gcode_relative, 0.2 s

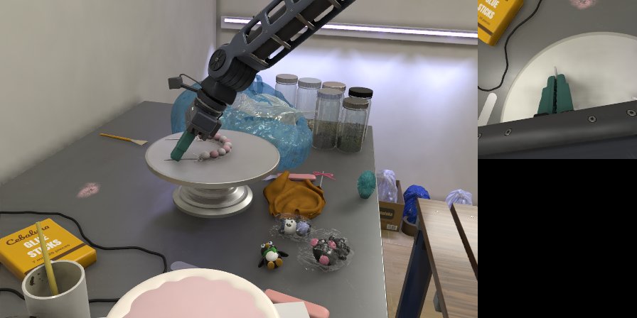R 163 816 136, -22 49 -85, 92 39 -1, 2. Camera -615 480 510, 88 22 -42, 26 -97 3

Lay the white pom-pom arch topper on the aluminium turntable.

G91 G1 X0.2 Y0.2 Z0.5 A0.0 B0.0 C0.0 S30.1
